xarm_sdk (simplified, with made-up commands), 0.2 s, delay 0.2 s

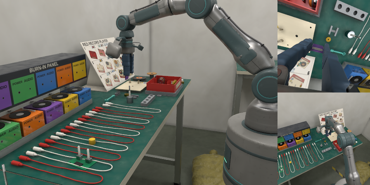R 664 -182 117, 0 2 -100, 8 100 2, 35. Base. Camera 272 995 382, 26 -92 -29, -96 -27 -1
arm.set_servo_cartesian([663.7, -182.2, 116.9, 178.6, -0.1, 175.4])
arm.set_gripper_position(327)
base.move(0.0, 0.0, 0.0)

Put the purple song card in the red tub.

arm.set_servo_cartesian([579.5, -241.9, 121.2, 179.2, -0.3, 175.4])
arm.set_gripper_position(4)
